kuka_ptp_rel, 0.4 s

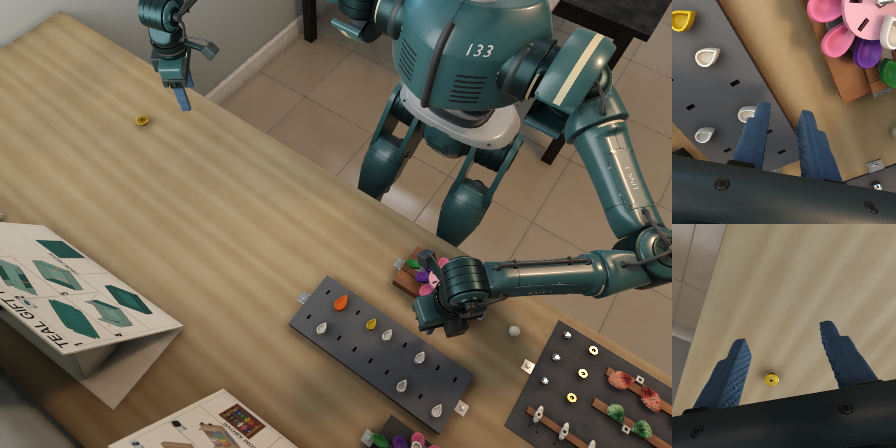R joints 102 91 -98 106 -90 93 -115, 360 -480 157, 1 0 -100, 77 64 1, 62. L joints 71 51 -74 102 79 -94 98, 462 246 89, 0 0 -100, -76 65 0, 25. Torso joints 369. Base. Camera 806 255 962, -40 -29 -87, -59 81 1

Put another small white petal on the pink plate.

L: PTP_REL {A1 4.33, A2 -11.31, A3 -1.93, A4 -23.85, A5 -0.57, A6 1.49, A7 -43.76}
